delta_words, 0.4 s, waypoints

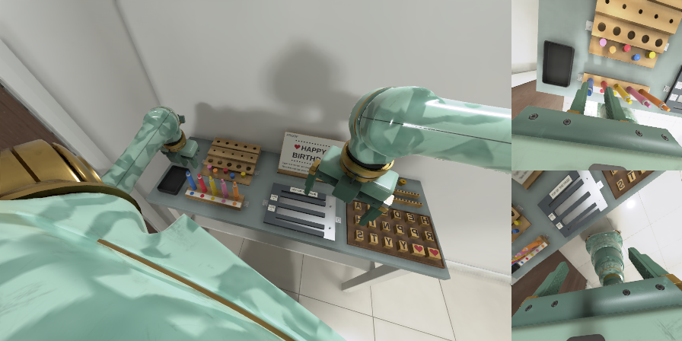R 165 358 195, 0 100 0, 81 0 -59, 110. L -232 522 441, 5 98 17, 96 0 -26, 30. Base. Camera 1489, 0 79 62, 100 0 0

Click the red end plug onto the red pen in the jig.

R away 1 L right 65 down 36 away 52 tipaway 0 B500500500
